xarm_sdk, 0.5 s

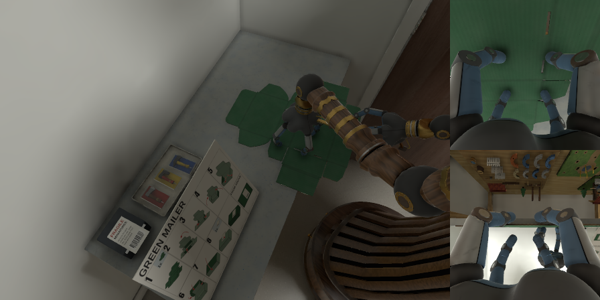R 404 -142 14, 78 26 -57, 16 80 58, 62, tips 0 -41 179, 41 0 179, 0 41 179, -41 0 179. L 551 38 20, 1 0 -100, -89 45 0, 116, tips 0 69 179, 67 2 178, 0 -66 178, -68 2 178. Base. Camera 274 614 972, 40 -31 -86, -70 -71 -7
right.set_servo_cartesian([403.7, -142.4, 14.2, 134.3, 35.7, 138.1])
right.set_gripper_position(269)
right.move_thumb(0.0, -40.7, 178.5)
right.move_index(40.7, 0.1, 178.5)
right.move_middle(0.1, 40.8, 178.6)
right.move_ring(-40.8, 0.0, 178.6)
left.set_servo_cartesian([551.0, 37.5, 20.3, -179.7, 0.1, -116.5])
left.set_gripper_position(503)
left.move_thumb(0.0, 69.1, 178.8)
left.move_index(67.2, 2.1, 177.8)
left.move_middle(-0.3, -66.2, 178.3)
left.move_ring(-67.6, 2.3, 178.2)
base.move(0.0, 0.0, 0.0)

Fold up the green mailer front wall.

right.set_servo_cartesian([440.7, -131.1, 71.3, 134.9, 35.1, 138.5])
right.set_gripper_position(271)
right.move_thumb(0.0, -40.6, 178.6)
right.move_index(40.3, 0.0, 179.4)
right.move_middle(0.0, 40.3, 179.4)
right.move_ring(-40.3, 0.0, 179.4)
left.set_servo_cartesian([548.7, 39.0, 5.5, -179.7, 0.2, -116.4])
left.set_gripper_position(509)
left.move_thumb(0.0, 66.9, 178.8)
left.move_index(68.3, -2.8, 179.8)
left.move_middle(0.7, -70.3, 179.4)
left.move_ring(-68.1, -2.2, 179.2)
base.move(0.2, 0.0, 0.0)
